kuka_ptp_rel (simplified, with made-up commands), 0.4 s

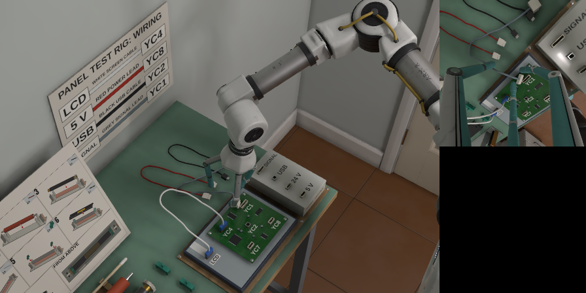R joints 108 37 -123 95 -84 63 52, 558 -134 68, 12 0 -99, -99 -5 -12, 55, tips 0 -51 199, 21 12 200, -22 15 203. Torso joints 385. Base. Camera 142 731 1437, 29 -56 -78, -89 -46 0

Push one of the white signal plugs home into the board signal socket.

PTP_REL {A1 -3.57, A2 5.96, A3 3.55, A4 -1.50, A5 6.36, A6 -2.43, A7 -15.90}
GRIP(55.5)
